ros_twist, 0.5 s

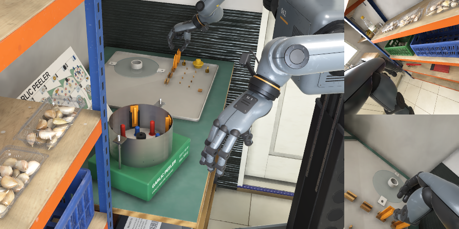R 329 -648 125, 17 -8 -98, 90 -40 19, 25, tips 16 26 124, 25 67 124, 6 68 125, -13 40 66. L 427 431 384, -1 -1 -100, -87 -50 1, 96, tips 17 13 122, 29 -106 123, 6 -107 125, -18 -107 121. Base. Camera 690 1153 958, -16 -83 -54, -98 17 3

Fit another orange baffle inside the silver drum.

right_twist: {linear: {x: 0.001, y: -0.001, z: -0.073}, angular: {x: 0.02, y: 0.00, z: 0.00}}
right_gripper: {position: 0.025}
right_thumb: {thumb_x: 0.000, thumb_y: 0.000, thumb_z: 0.000}
right_index: {index_x: 0.000, index_y: 0.000, index_z: 0.000}
right_middle: {middle_x: 0.000, middle_y: 0.000, middle_z: 0.000}
right_ring: {ring_x: 0.000, ring_y: 0.000, ring_z: 0.000}
left_twist: {linear: {x: 0.000, y: 0.000, z: 0.000}, angular: {x: 0.00, y: 0.00, z: 0.00}}
left_gripper: {position: 0.096}
left_thumb: {thumb_x: 0.000, thumb_y: 0.000, thumb_z: 0.000}
left_index: {index_x: 0.000, index_y: 0.000, index_z: 0.000}
left_middle: {middle_x: 0.000, middle_y: 0.000, middle_z: 0.000}
left_ring: {ring_x: 0.000, ring_y: 0.000, ring_z: 0.000}
cmd_vel: {linear: {x: 0.000, y: 0.000}, angular: {z: 0.000}}
